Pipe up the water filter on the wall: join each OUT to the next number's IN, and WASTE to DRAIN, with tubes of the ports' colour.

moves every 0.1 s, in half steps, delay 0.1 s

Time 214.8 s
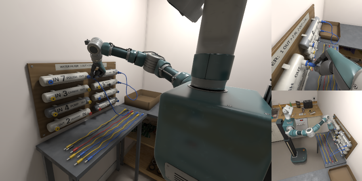C516 R432539454445583511554526580000t509541624i515559627m507544570r490541562l479540556e524512425

hold
R479504501
hold
hold
Rt509510498i503482495
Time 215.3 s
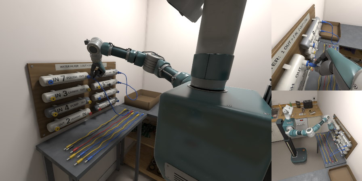C516 R432538454445583511554526580000t507541624i515560628m507544570r490541562l479540556e523512425

Rt509511497i503481494m500500499r500500499l500500499
Rt509512496i503479493
R483506497t510514496i504478493
R482504495t510515496i504477492m500500499r500501499
Rt510516495i504476491m500500498l501500499
R480506497
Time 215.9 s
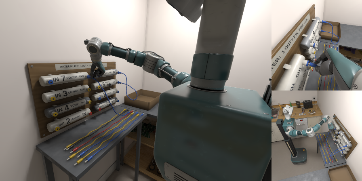C516 R432538454445583511554526580000t506542623i515561628m507544568r490542561l478540555e523512425

R479508498t511518494i505473490r499500499l500501499
R479508501
Rt511519493i505471489m500500499r500500498l500501499
Rt511521492i505470488m500500498
Ri506469488l501500499
Rt512522491i506468487r500501499
